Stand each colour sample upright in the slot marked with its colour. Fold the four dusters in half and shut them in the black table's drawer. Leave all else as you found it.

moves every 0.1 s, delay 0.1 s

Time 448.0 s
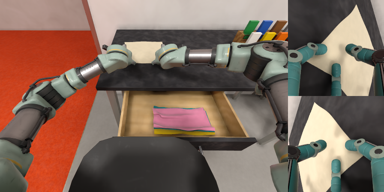C549 R526596402501554584499584446037t500473647i523513647m477514646e585548320 L477596402500554584500416554037t500527646i523487646m477487647e419580316 E500549

R500502454495500500500 L500503455495500500500
R500502454495500500500 L500503455i502492501
R500502454496500500500m498507501 L500502455495500501500
R500503454496500500500 L500503454i503492501
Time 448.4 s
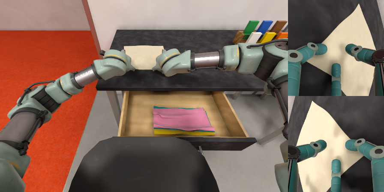C549 R526596389501557582499582443038t500473647i523513647m477514647e589546318 L476597389500557582500418557037t500527646i523487646m477487647e415582314 E500549

R500503454496500500500 L500503455495500501500m499492501
R500503454495500500500 L500503455496500500500
R500502457 L500502458495500500500m499492501
R500502461496500499500 L500503462
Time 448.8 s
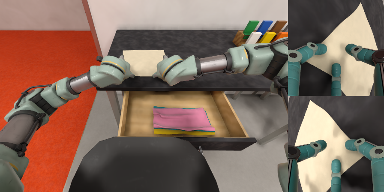C549 R526597375501560580499580440038t500473647i523513647m477514647e592544317 L476597375500559580500420559038t500527646i523487646m477487646e412584312 E500549

R500502468496500499500 L501503469496500500500
R500502474i501506501 L500503475
R500502481 L501503481i502492502
R501503487
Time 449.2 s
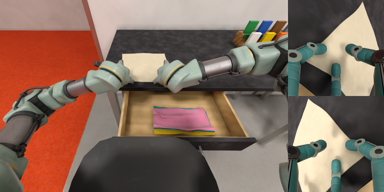C549 R526597366501562579500579438038t500473647i523514647m477514647e593542316 L476597366500561579500421561038t500527646i523487646m477487646e411584311 E500549

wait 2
Ri502506501m498507501 Li502491501
R500502496
L500503496498501500500m498492501
R500502493498500500500 L501503493497501500500
R500502489497500500500 L501503490i502490501
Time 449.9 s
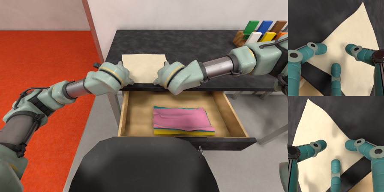C549 R526597364501562578500578438038t500473647i523513647m477513647e593541316 L476597365500562579500421562037t500527646i523487647m477487646e411584311 E500549

R500502484 L501503484497500500500
R500502479 L501503480
R500502476 L500503477m498491502
R500502475 L500503476e500502499
